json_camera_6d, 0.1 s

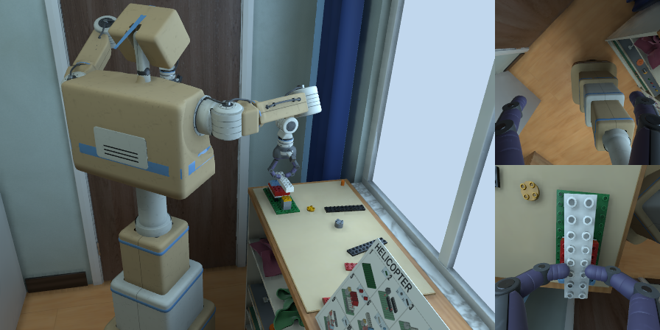R 140 52 1794, -2 88 47, -96 11 -26, 17, tips 0 -17 131, 0 16 131. L -315 -210 1835, -3 89 46, 90 22 -37, 126, tips 0 75 146, 0 -74 147. Base. Camera 1857, 3 -88 -46
{"right": {"position": [0.140, 0.052, 1.794], "rotation": [0.284, 0.456, -0.843, -0.959, 0.113, -0.262], "gripper": 0.017, "thumb": [0.000, -0.017, 0.131], "index": [0.000, 0.016, 0.131]}, "left": {"position": [-0.315, -0.210, 1.835], "rotation": [0.430, -0.407, 0.805, 0.902, 0.223, -0.369], "gripper": 0.126, "thumb": [0.000, 0.075, 0.146], "index": [0.000, -0.074, 0.147]}, "base": [0.000, 0.000, 0.000]}

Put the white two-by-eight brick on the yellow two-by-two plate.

{"right": {"position": [0.139, 0.051, 1.795], "rotation": [0.284, 0.455, -0.844, -0.958, 0.112, -0.262], "gripper": 0.002, "thumb": [0.000, -0.007, 0.125], "index": [0.000, 0.000, 0.123]}, "left": {"position": [-0.315, -0.210, 1.836], "rotation": [0.430, -0.408, 0.805, 0.902, 0.222, -0.369], "gripper": 0.126, "thumb": [0.000, 0.075, 0.146], "index": [0.000, -0.074, 0.147]}, "base": [-0.004, 0.008, -0.036]}
